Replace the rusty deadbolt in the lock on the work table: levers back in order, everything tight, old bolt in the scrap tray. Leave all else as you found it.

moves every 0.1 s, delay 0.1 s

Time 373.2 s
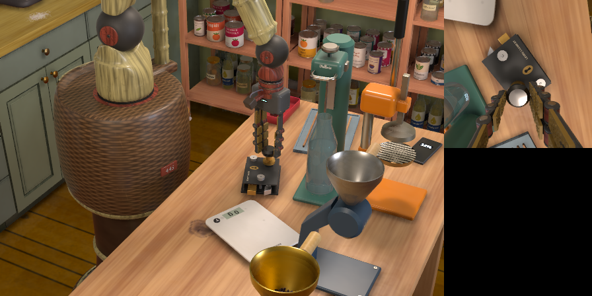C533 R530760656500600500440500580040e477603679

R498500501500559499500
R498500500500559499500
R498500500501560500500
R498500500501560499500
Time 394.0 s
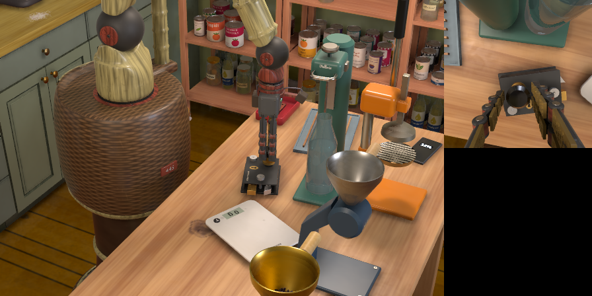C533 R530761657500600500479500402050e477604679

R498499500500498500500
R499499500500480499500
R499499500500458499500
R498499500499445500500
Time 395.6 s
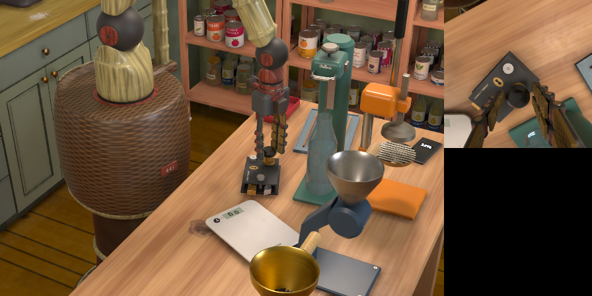C533 R529762657500600500562500578050e477604679

R498498500500441500500
R499498500500440500500
R499498500499440500500
R499498500499441500500
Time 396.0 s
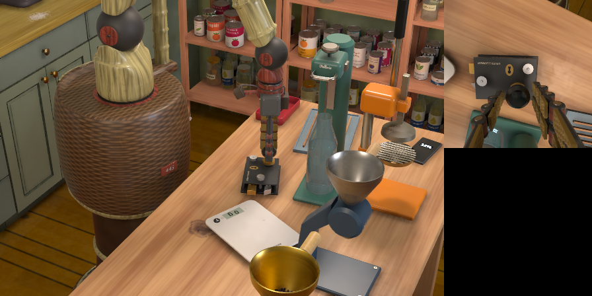C533 R529761657500600500483500599050e477604679

R499498500499441500500
R499499500500441500500
R498499500500440500500
R498498500500441500500
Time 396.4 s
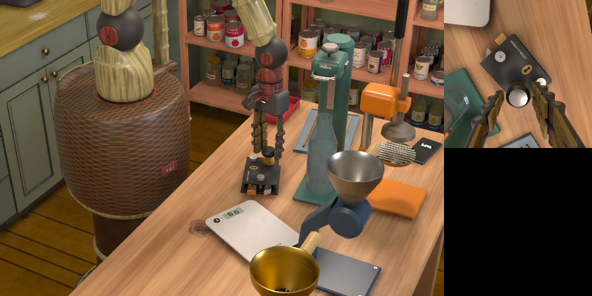C533 R529762657500600500416500554050e477604679

R499498500499441500500
R499498500499441500500
R499498500499440500500
R498498500500440500500
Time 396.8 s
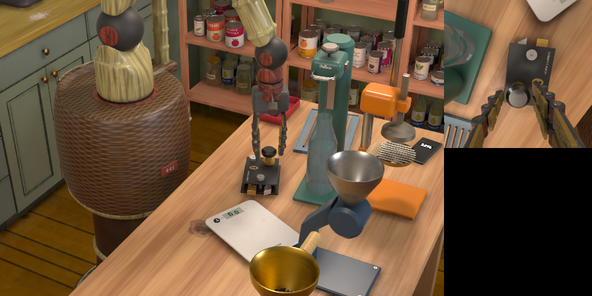C533 R529761657500600500404500474050e477603679

R498498500500442500500
R498499500500460500500
R499499500500482500500
hold
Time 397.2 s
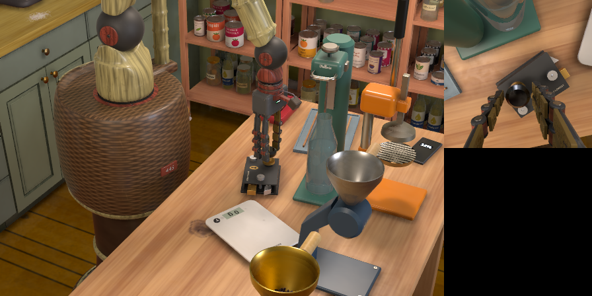C533 R529761657500600500441500419050e477604679

R499498500500500500486
hold
hold
hold
hold
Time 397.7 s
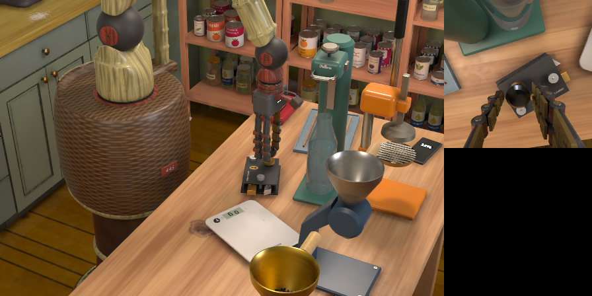C533 R529761657500600500442500419048e477604679

hold
hold
hold
R498498500500502500500
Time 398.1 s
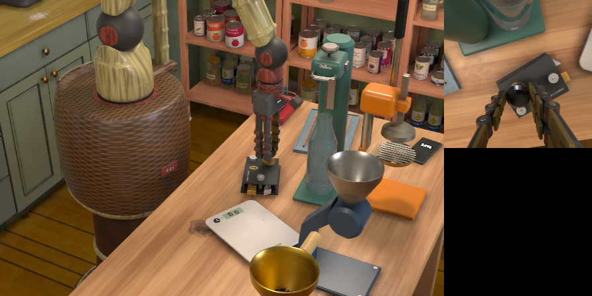C533 R529761657500600500442500419040e477604679

R498499500500519500500
R498499500500541500500
R498499500500555500500
R498500500500559499500
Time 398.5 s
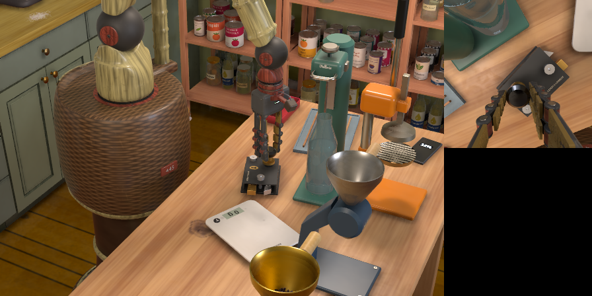C533 R529761657500600500411500454040e477603679

R498500500500559499500
R498500500500559499500
R498500500501559499500
R498500500501560499500
